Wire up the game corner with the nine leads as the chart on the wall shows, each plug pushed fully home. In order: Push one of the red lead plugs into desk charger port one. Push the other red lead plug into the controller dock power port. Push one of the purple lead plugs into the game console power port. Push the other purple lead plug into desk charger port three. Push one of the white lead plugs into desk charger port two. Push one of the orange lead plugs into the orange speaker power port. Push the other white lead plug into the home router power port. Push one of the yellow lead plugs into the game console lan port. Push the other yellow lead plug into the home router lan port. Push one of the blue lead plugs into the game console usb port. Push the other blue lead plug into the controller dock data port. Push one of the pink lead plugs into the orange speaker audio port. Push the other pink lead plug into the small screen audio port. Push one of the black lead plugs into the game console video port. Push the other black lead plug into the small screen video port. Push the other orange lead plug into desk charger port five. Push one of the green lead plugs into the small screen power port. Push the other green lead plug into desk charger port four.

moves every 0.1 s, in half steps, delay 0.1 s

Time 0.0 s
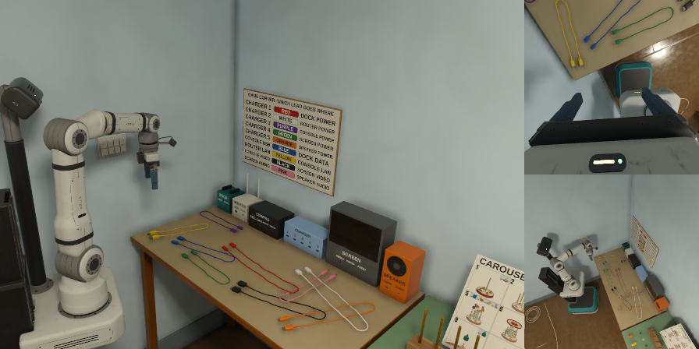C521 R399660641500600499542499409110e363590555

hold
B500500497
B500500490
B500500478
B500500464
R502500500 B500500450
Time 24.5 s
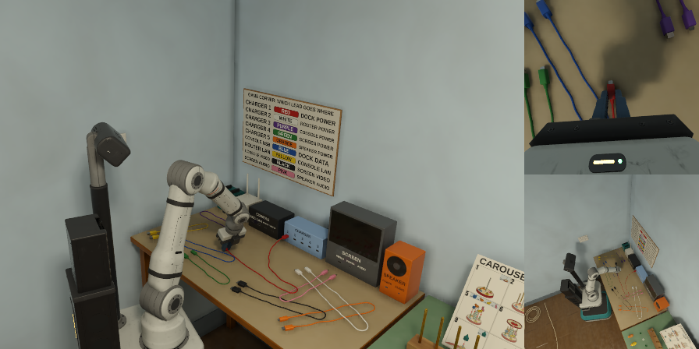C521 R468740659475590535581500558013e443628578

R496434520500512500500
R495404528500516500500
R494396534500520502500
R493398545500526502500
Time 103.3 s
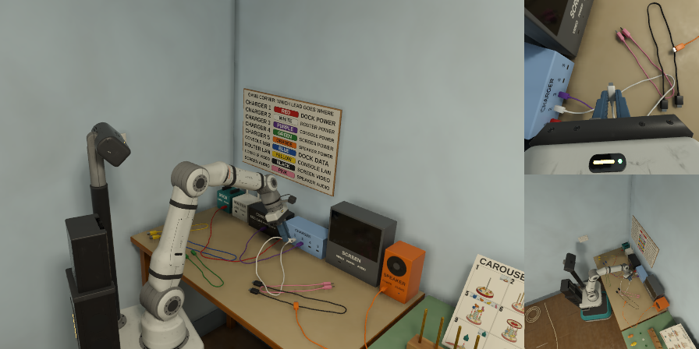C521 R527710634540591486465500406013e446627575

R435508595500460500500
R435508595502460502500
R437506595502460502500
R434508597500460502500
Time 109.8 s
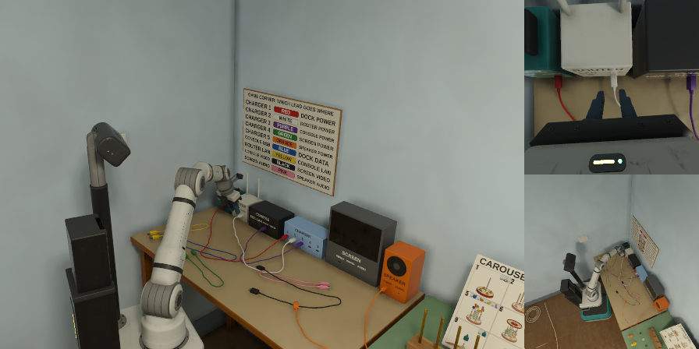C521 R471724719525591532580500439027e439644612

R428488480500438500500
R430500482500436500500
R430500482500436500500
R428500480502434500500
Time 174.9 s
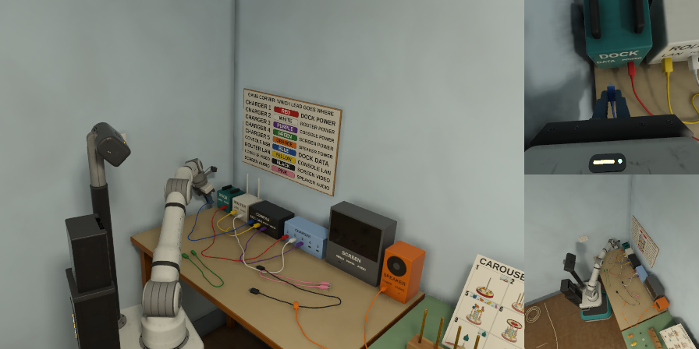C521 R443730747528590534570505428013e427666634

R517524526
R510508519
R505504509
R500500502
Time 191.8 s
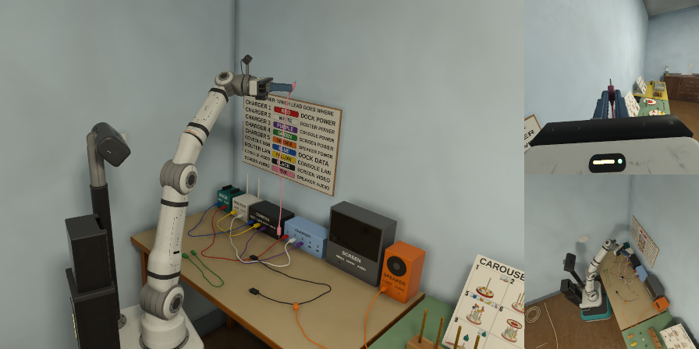C521 R526561616595497468468500405011e438626574

hold
hold
hold
hold
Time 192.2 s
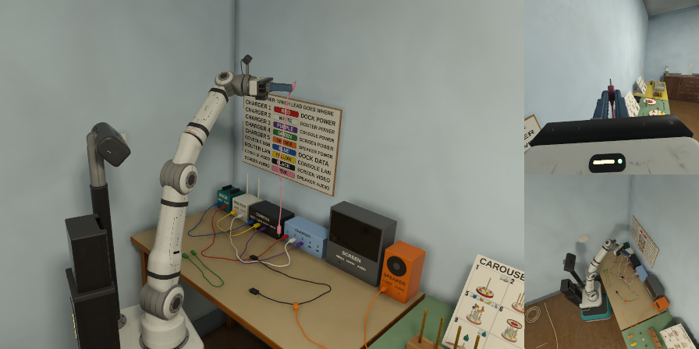C521 R526561616595497468468500405011e438626574

hold
hold
hold
hold
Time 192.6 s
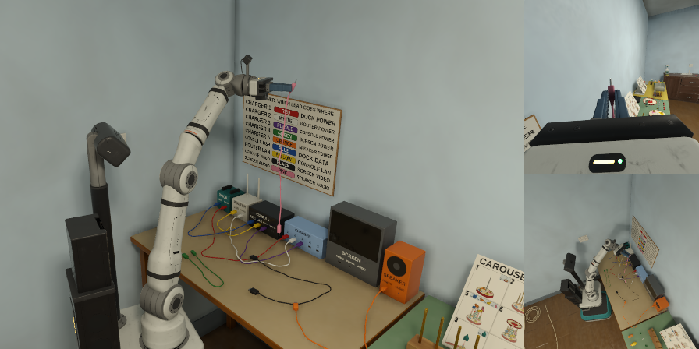C521 R526561616595497468468500405011e438626574

hold
hold
hold
hold
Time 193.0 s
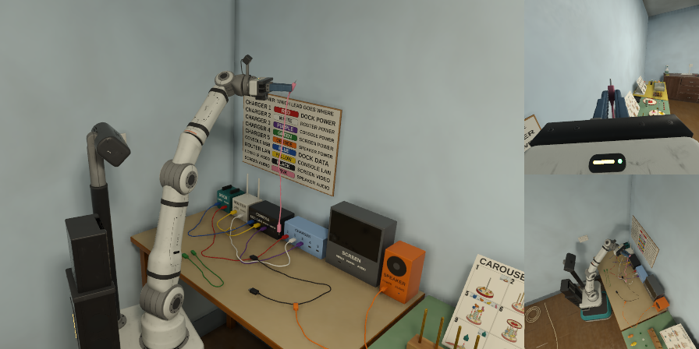C521 R526561616595497468468500405011e438626574

hold
hold
hold
hold
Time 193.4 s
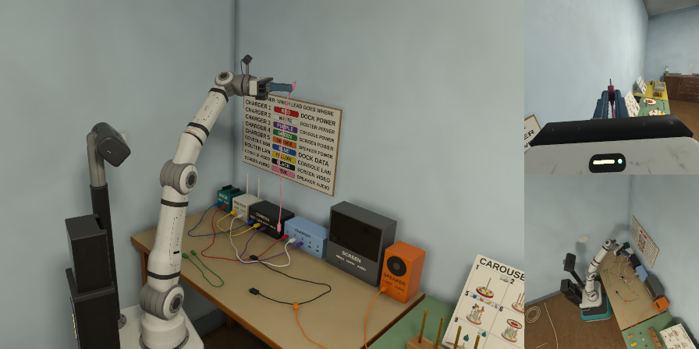C521 R526561616595497468468500405011e438626574

hold
hold
hold
hold
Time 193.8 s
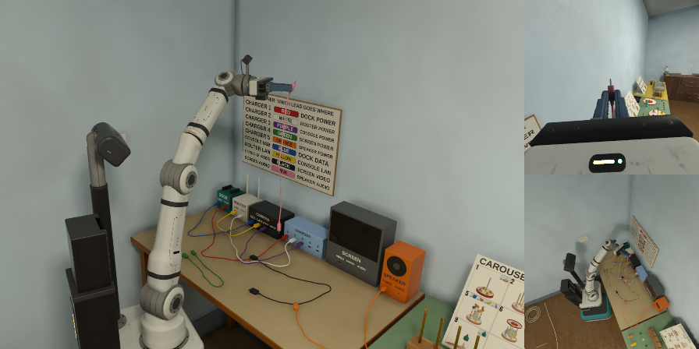C521 R526561616595497468468500405011e438626574

hold
hold
hold
hold
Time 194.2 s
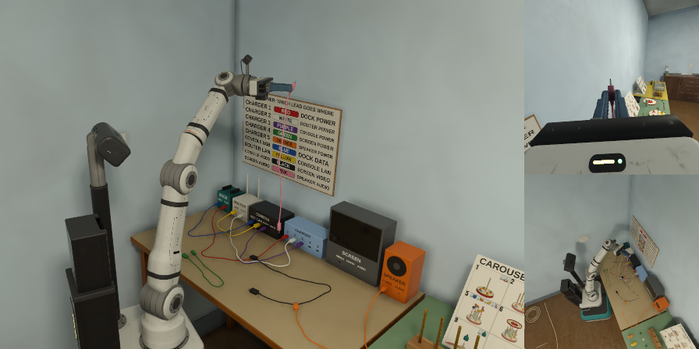C521 R526561616595497468468500405011e438626574

hold
hold
hold
hold
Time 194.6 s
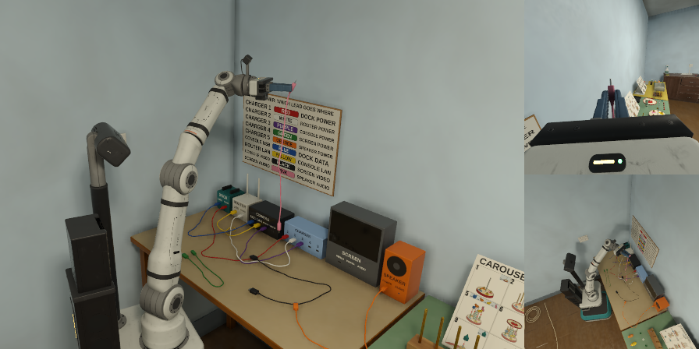C521 R526561616595497468468500405011e438626574

hold
hold
hold
hold
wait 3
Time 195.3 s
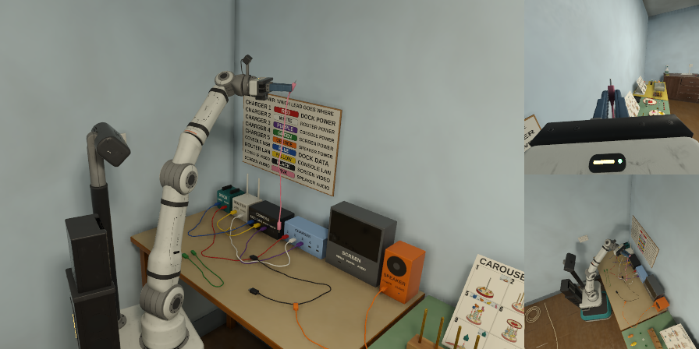C521 R526561616595497468468500405011e438626574

R500502500
R500508496500498502500
R499518492502498504500
R498528486503498506500
R498536484503500508500
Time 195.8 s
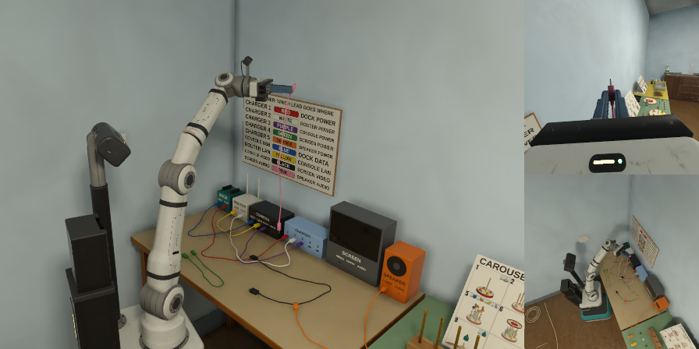C521 R526563615595499469469500405011e436625570

R500542480503500508500
R501548478503498510500
R499554476503498512500
R497560473505498513500
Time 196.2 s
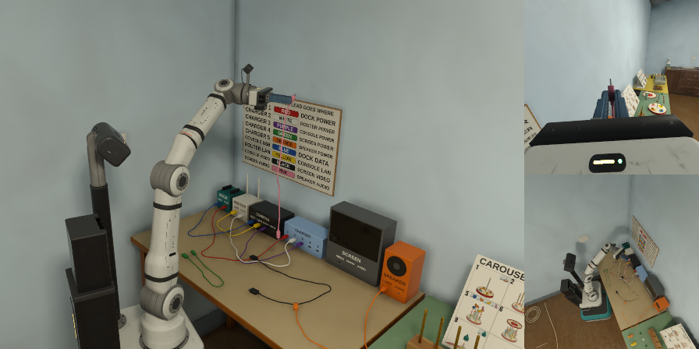C521 R526573610595505469469500405011e431623561

R497568471506498515500
R498574466506498517500
R500578466504496517500
R504580468504496519500
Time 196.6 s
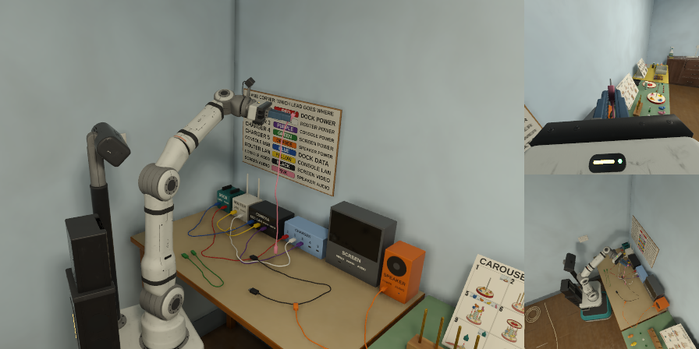C521 R526587604594516471471500404011e425622550

R514584467506496521500
R528586469507494523500
R545586473507492523500
R559584477507492525500
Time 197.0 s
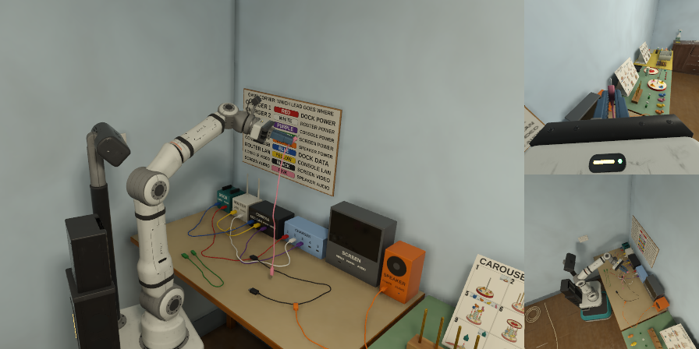C521 R530605597592531476475500403011e420623545

R571584482505492525500
R574582484505490525500
R574580484505488525500
R573580482505488525500
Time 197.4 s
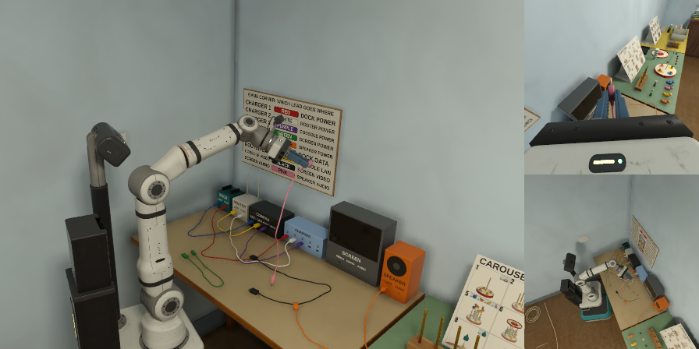C521 R545623593586548484482500402011e424622550

R574580484503488523500
R572580484503488523500
R572580484501486522500
R572580486502484520500
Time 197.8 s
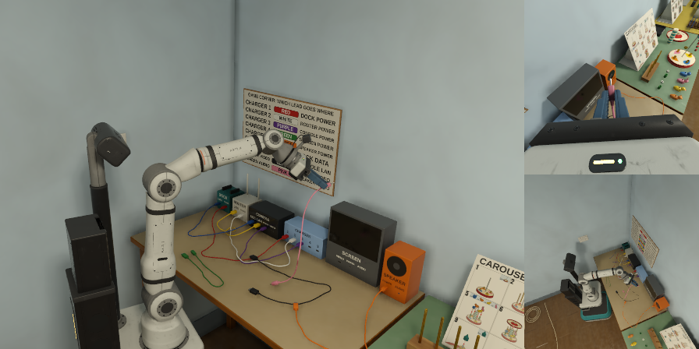C521 R561641590577563493491500400011e434623555

R572582486502482520500
R572582486500482520500
R572582486498482518500
R570582486498482518500
